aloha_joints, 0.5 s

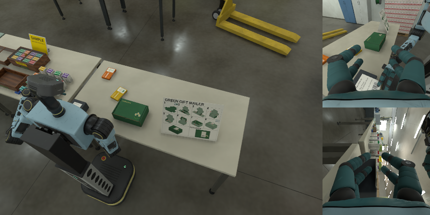R joints -5 3 -65 83 -56 19 51, 217 261 875, 17 99 0, 0 0 100, 22, tips 19 -19 131, 19 19 131, -19 19 131, -19 -19 131. L joints -51 21 56 137 128 -87 16, 250 262 1078, 37 -90 -24, -92 -38 0, 65, tips 18 40 131, 19 -41 131, -19 -41 131, -19 41 131. Torso joints 749. Base. Camera -276 -757 2190, 51 24 -83, 36 -93 -4
[-0.895, 0.366, 0.973, 2.397, 2.229, -1.521, 0.281, 0.58, 0.018, 0.040, 0.131, 0.019, -0.041, 0.131, -0.019, -0.041, 0.131, -0.019, 0.041, 0.131, -0.083, 0.046, -1.128, 1.446, -0.975, 0.335, 0.893, 0.19, 0.019, -0.019, 0.131, 0.019, 0.019, 0.131, -0.019, 0.019, 0.131, -0.019, -0.019, 0.131, 0.749, 0.000, 0.000, 0.000]

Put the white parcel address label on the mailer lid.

[-0.895, 0.366, 0.973, 2.397, 2.230, -1.521, 0.280, 0.58, 0.018, 0.040, 0.131, 0.019, -0.041, 0.131, -0.019, -0.041, 0.131, -0.019, 0.041, 0.131, -0.073, 0.036, -1.136, 1.435, -0.976, 0.326, 0.899, 0.11, 0.019, -0.014, 0.131, 0.019, 0.014, 0.131, -0.019, 0.014, 0.131, -0.019, -0.015, 0.131, 0.749, 0.000, 0.000, 0.000]
